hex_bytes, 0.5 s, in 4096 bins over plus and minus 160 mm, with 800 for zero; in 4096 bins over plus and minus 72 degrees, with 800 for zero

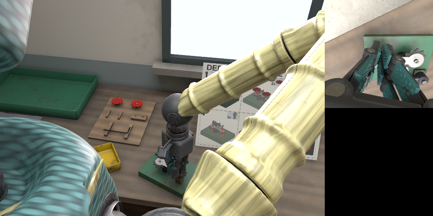R 36 802 712, 0 100 -1, -63 0 78, 7. Camera 897, -1 62 78, 100 1 0

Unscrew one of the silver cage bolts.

7C37778007F87F5232FFF
